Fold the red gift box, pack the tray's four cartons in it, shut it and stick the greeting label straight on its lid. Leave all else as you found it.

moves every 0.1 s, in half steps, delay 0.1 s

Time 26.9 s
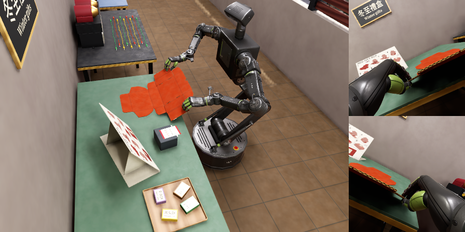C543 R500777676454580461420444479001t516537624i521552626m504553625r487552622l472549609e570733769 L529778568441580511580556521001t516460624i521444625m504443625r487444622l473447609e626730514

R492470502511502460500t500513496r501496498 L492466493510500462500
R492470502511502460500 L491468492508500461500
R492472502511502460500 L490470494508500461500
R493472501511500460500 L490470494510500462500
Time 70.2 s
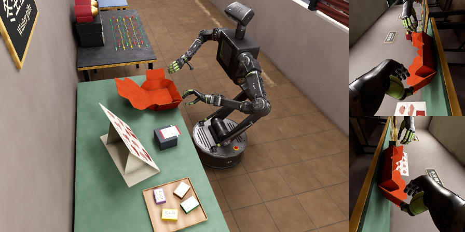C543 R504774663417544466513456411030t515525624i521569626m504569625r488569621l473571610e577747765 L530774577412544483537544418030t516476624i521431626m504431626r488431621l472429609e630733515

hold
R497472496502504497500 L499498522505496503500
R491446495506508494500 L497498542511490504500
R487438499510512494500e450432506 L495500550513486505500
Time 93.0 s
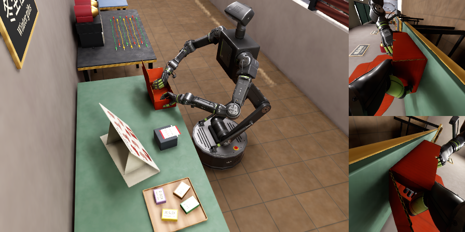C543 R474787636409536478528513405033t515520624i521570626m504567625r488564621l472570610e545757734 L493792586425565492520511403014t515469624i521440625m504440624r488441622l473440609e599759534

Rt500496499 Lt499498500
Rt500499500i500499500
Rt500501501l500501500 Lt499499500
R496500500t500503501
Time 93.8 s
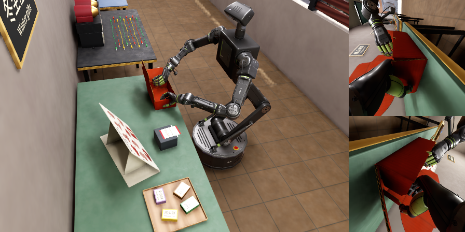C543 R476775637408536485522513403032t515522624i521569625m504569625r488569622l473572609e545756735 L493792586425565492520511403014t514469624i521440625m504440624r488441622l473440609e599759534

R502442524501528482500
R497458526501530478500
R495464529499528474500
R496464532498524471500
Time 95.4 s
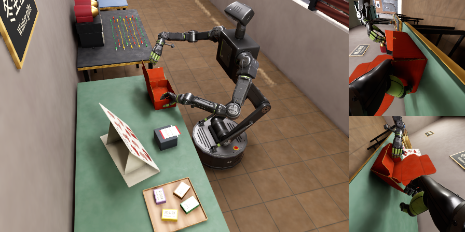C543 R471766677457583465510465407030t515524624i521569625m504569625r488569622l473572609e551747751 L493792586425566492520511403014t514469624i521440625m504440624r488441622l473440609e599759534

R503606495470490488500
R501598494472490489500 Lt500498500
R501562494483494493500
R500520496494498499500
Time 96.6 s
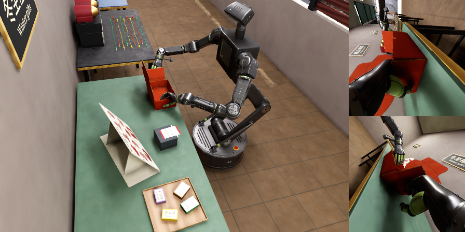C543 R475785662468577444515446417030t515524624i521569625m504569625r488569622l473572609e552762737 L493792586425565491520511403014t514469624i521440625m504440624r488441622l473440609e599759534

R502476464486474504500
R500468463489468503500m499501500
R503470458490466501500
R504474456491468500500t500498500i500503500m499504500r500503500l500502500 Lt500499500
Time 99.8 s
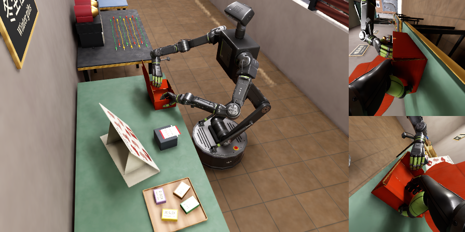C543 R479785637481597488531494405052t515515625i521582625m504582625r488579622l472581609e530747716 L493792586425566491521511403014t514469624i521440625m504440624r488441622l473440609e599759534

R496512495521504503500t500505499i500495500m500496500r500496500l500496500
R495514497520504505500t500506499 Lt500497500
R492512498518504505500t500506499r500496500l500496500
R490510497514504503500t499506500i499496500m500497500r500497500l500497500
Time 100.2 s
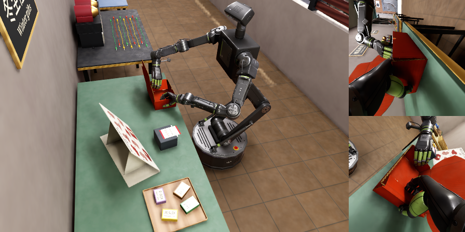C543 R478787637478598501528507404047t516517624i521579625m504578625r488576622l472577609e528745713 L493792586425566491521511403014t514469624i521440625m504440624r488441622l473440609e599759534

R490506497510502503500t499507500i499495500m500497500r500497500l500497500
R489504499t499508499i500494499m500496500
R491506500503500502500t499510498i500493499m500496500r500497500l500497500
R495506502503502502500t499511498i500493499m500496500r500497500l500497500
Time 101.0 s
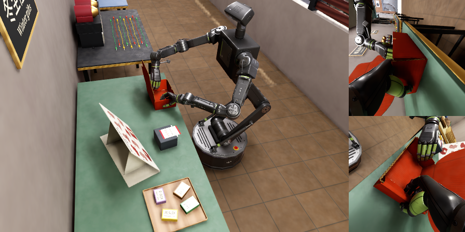C543 R475789638476597510526516405031t516525623i521571625m504571624r488569622l472571609e527744710 L493792586425566491521511403014t514469625i521440625m504440624r488441622l473440609e599759534

Rt500514497i499493499m500496500r500498500l500498500
Rt500516496i500492499m500496500r500498500l500498500 Lt500497499
Rt500517496i500492499m500496500r500498500l500497500
Rt500518495i500492498m500496499r500497500
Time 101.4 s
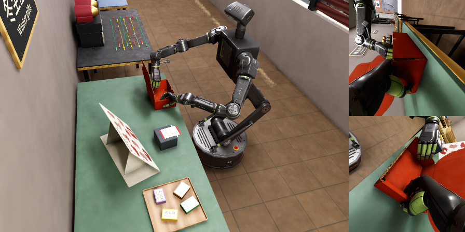C543 R475789638476597510526516405024t516528623i521567625m504567624r488566622l472568609e527744710 L493792586425566491521511403014t514469624i521440625m504440624r488441622l473440609e599759534

Rt500519495i500492498m500496499r500497500l500497500
Rt501520494i500492498m500496499r500497500l500497500
Rt501521493i500492498m500496499
Rt502522493i499491498m500496499r500498500l500498500 Lt500496499
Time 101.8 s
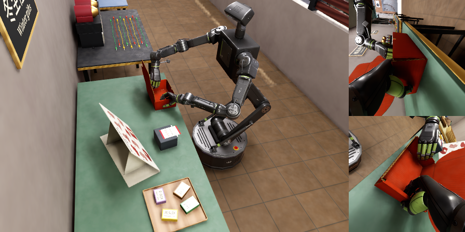C543 R475789638476596510525516405018t515530623i521563624m504563624r488562622l472564609e527744710 L493792586425566491521511403015t514470624i521440625m504440624r488441622l473440609e599759534

Rt502524492i499490498m500495499
Rt502525491i499490497
Rt502526490
Rt502527489i500489496m500495498
Rt503528489
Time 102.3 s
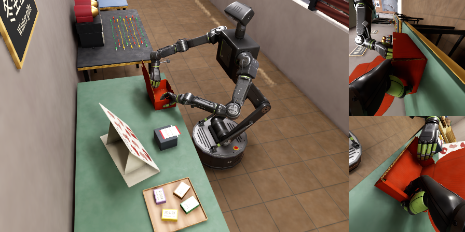C543 R475789638476596510526516405017t515531623i521562624m504563624r488562622l472563609e527744710 L493792586425566491521511403015t514470624i521440625m504440624r488441622l473440609e599759534

Rt503529488i500489496m500494498
R503500495t503529488i499488496 Lt500495499
R503500499t503530487
R503498499491496495500t503530487i499487495m500494497
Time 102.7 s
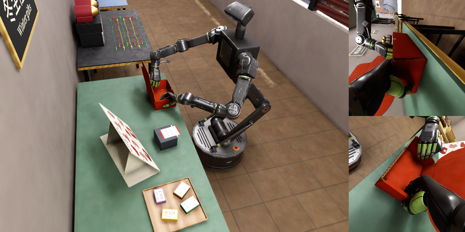C543 R475789639476596510525516405013t515534623i521561624m504562624r488561622l472563609e527744710 L493792586425566491521511403014t514470624i521440625m504440624r488441622l473440609e599759534

R503496499481494494500t504531487i500484495m500491497r500496500l501497500
R504496497474494492500t504530486i500484494m501491497
R505496496473494491500t504529486i499485494m501491497l500497500e507510516 Lt500495498
R505494496473494491500t504529486r500497500l500497500
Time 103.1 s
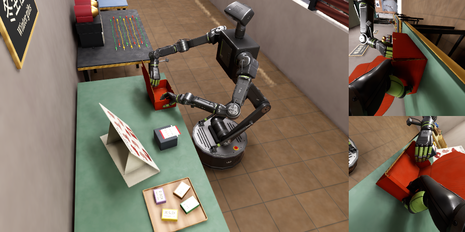C543 R474789640480598494529500404004t515538622i521557623m505558623r488559622l473560609e529746714 L493792586425566491521511403015t514470624i521440625m504440624r488441622l473440609e599759534

R505494496473494491500r500494498
R505494496481494494500t504528487i500486495m500492497r500493497 Lt500494499
Rl501497499
R504496489506502501500i500486494
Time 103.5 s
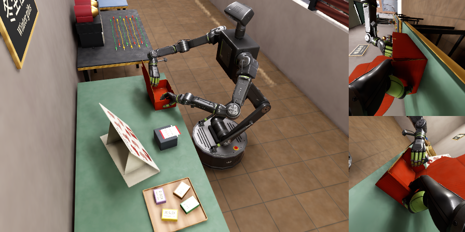C543 R474788640485597482532488406004t515539622i520557624m504557624r487558622l472559609e530747715 L493792585425566491521511403015t514470624i521440625m504440624r488441622l473440609e599759534

R505498487519506506500 Lt500493499
R504498484526506510500l500498500
R504500484529506510500
R505500487519504506500
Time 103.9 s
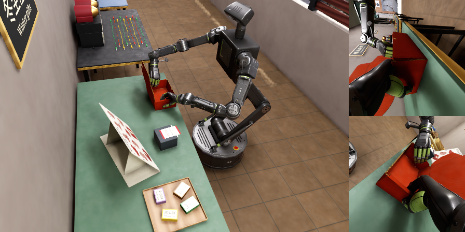C543 R475789640479598498529504404004t515538623i520556624m504557624r487557622l473557609e528745713 L493792585425566491521511403015t514470625i521440625m504440624r488441622l473440609e599759534

R503500490508502502500
Rt505531485i500489495m500494497r501496498 Lt501493498
hold
Rt504528487i499490496m500495498l500501500
R506500494493498508500t503521492i499494498m500497499r500498499
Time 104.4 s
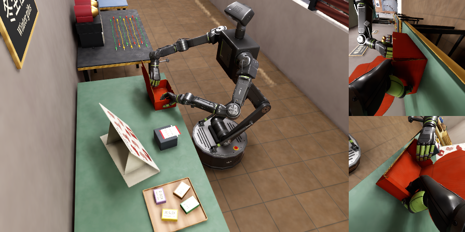C543 R475789639478597505527511404004t515537623i521556623m504556624r488556621l473557609e527743712 L493792585425566491521511403015t514470624i521440625m504440624r488441622l473440609e599759534

R506502497485494519500t502515495i500497499m500499499
R508502498481492526500t501511497i500499500r500499500
R508504498481494526500t501508497i500501500m500500499 Lt501492498
R506504497479494525500t501507498
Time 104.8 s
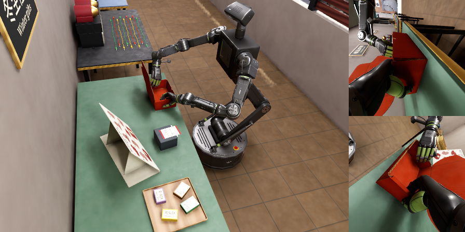C543 R475788639464593495530506405006t515536623i521557624m504557623r487556621l473557609e532748720 L493792585425566491521511403015t514470624i521440625m504440624r488441622l473440609e599759534

R508504498480492523500t501505498m500501500
R507504499481492526500t501505499i500501501
R505504498481492526500t501504499m500501501
R505504498479492525500t501506498i500499500
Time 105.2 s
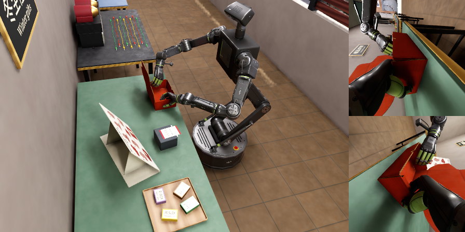C543 R475788639450585482533499406008t515535624i521558624m504558623r487556621l473557609e536752726 L493792585425566491521511403014t514469624i521440625m504440624r488441622l473440609e599759534

R505506498479492525500m500500501
R507506499479492525500
R508506498482492524500t501506499
R504512497487496515500
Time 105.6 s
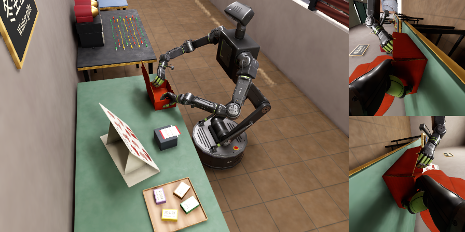C543 R476789640436569467539492408009t514534623i521557624m504558625r487556621l473557609e545758733 L493792585425566491521511403014t514469624i521440625m504440624r488441622l473440609e599759534

R502518497493498508500
R503524495
R505532496 Lt501495498i500497500m500497500r500496500l500496500
R504536497 Lt501505499i500487500m500487501r500485500l500486501
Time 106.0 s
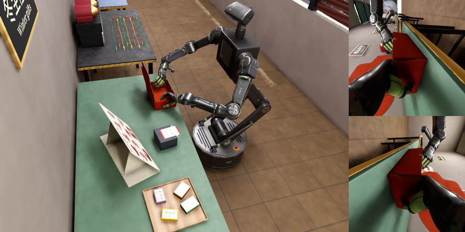C543 R476790640432564463540490409009t513533624i521557624m504558625r487556621l473557609e546760733 L493792585425565491521511403014t514469624i521440625m504440624r488441622l473440609e599759534

R504538497 Lt501507499
R504542497t503503499i500503500m500503500r500503500l499503500 Lt501508500i500491501m500491501r500490500l500490500
R503544499t503494500i500510501m500510501r500511501l499509501 Lt500507501l500495499
Rt503488500i500516501m500515500r500515500l500514501 L498524499l500497499
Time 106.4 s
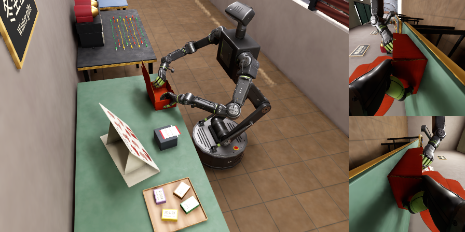C543 R476791639434565464539489409012t512532624i521559624m504560625r487558621l472559609e546760732 L494792586425565492520511403035t515477624i521426625m504427625r488426622l473426610e599759534

Rt502487501i500513501r500510500l500511500
Rt500491500m500507500r500509500l501509499 Lt500501500l500499500
R500538500500498509500t500496500l500506499
Rt500499500
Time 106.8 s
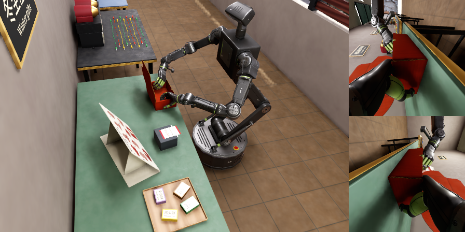C543 R476791639435567464540489409039t515520624i521573625m504573625r487571622l472573610e546760732 L494792586425565492520511403039t515480624i521426626m504426625r488425622l473423609e599759534

Rl500502500
R499534502 L499520497
R499502502 L498488499
R499460502e498484520 L499444497
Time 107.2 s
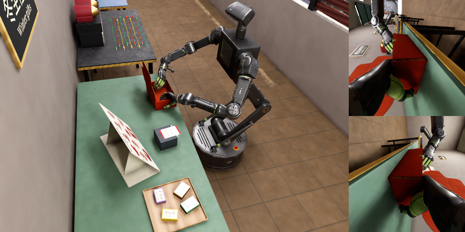C543 R476791639436568464540489409040t515519624i521574626m504574625r487575622l472577609e545759732 L494792586425566492520511403039t515481624i521426626m504426625r488425622l473423609e599759534

R502418501 L502410488500494504500
R509392505 L512402470503486502500t500504500i500497499m500496500r500496500l500497500
R522392510 L525430452507476499500t500517500i500485499m500484500r500486500l500485499
R531396515 L528464438511468497500t500527500i500474500m500474501r500478500l500477495
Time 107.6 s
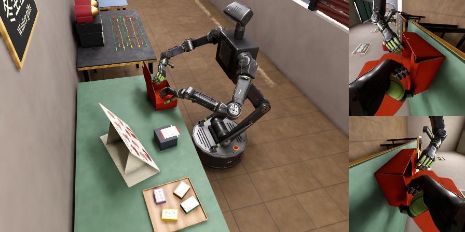C543 R476778640434565463541490409040t515519624i521574626m504574625r487575622l472577609e543754736 L494778583425565488525511404041t515482624i521425625m504425625r488424622l473422609e600755530

R537402516499502502500 L529490432514464496500i500478500m501476500r500479500l500480493
R539404520 L527498428514464496500t500514498m501485499r500486499
R550412526 L527500428512464495500i500495499m500494499r500491499l500496498
R560422532 L529500429512466495500l500500501
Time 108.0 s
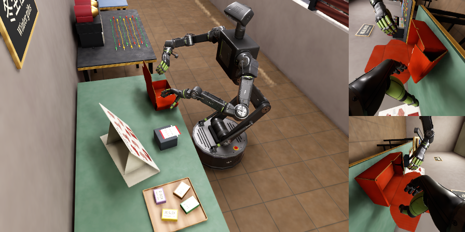C543 R484757643433564463541490409040t515519624i521574626m504574625r487575622l472577609e543746743 L500773568431568476548518414096t515509624i521398625m504397625r487399622l472398603e610755527

R573442537 L530500430512466495500l500501501
R580462541 L529500429512464495500l500499500
R559482529 L527500428512464495500
R524494511 L527500428512464495500e532508504
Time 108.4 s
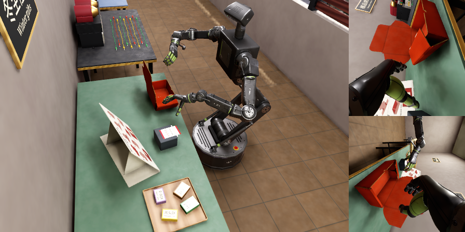C543 R501744652433564463541491409040t515519624i521574626m504574625r487575622l472577609e550737756 L507773550442574465571524434096t515511623i521395625m504395625r487395621l472398603e622754525

L527502428512464495500
R498500499 L527502428513464493500
L527500428512464495500
L527498428512464495500
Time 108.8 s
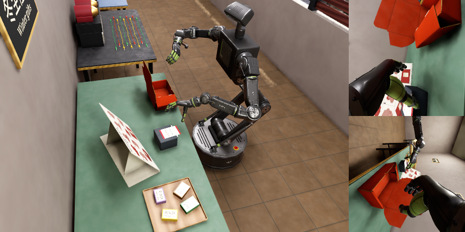C543 R502744652433564463541490409040t515519624i521574626m504574625r487575622l472577609e551737756 L513774536454579459585526455096t515511623i521395625m504395625r487395621l473398603e626755525

L529500429512466495500
L527500428512466495500
L527500428512464495500
L527498428512464495500
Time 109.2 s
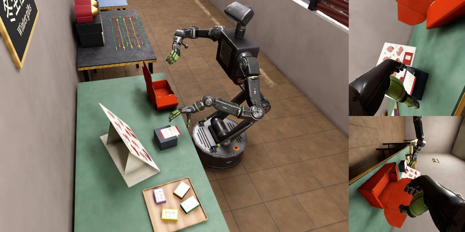C543 R502744652433564463541490409040t515519624i521574626m504574625r487575622l472577609e551737756 L520774518469585457595526484096t515511623i521395625m504395625r487395621l473398603e631755525

L528498426512464495500
L527498428512466495500
L527500428513466493500
L527498428512466495500
